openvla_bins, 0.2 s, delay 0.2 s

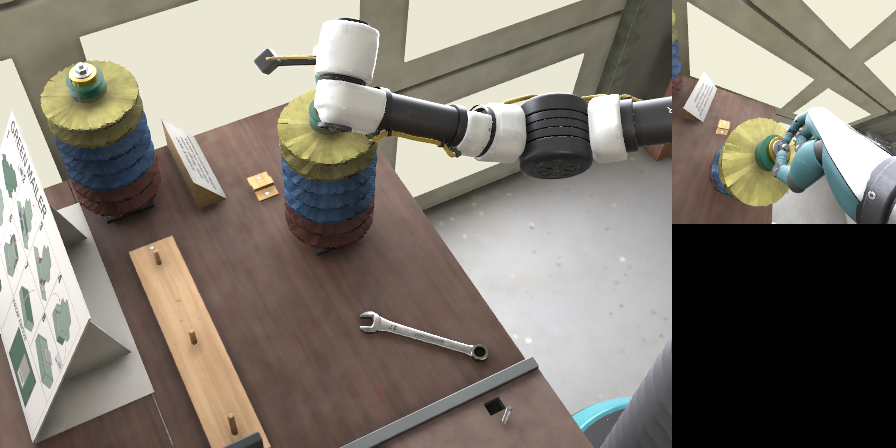R -9 -182 1276, 0 59 81, -9 -81 59, 5, tips 19 33 106, 18 61 109, 7 44 63, -10 41 57, -22 41 52. Base. Camera 1242, 0 -59 -81

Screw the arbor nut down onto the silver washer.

128 128 129 128 85 71 40 128 128 128 128 130 128 128 128 132 128 127 130 128 128 130 128 128 128
